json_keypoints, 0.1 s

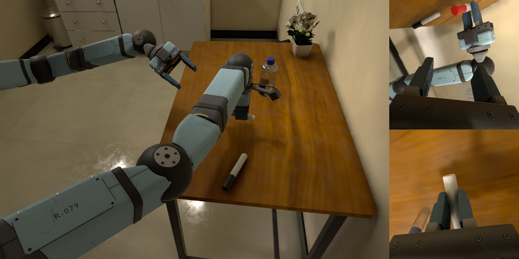R 839 -87 64, 10 -3 -99, -75 -66 -5, 16. L 729 59 180, 24 -89 -39, 87 3 49, 63. Camera 346 -556 642, 40 60 -69, 80 -59 -5
{"right": {"points": [826.5, -83.1, 182.8, 852.2, -75.4, 64.5, 825.1, -99.2, 62.6]}, "left": {"points": [700.2, 165.2, 226.6, 765.5, 59.8, 199.7, 693.4, 57.6, 159.6]}}

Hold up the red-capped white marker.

{"right": {"points": [825.8, -93.5, 207.9, 837.5, -75.3, 89.4, 821.6, -87.3, 87.7]}, "left": {"points": [718.2, 158.7, 214.2, 780.9, 49.7, 197.5, 709.8, 46.5, 155.7]}}
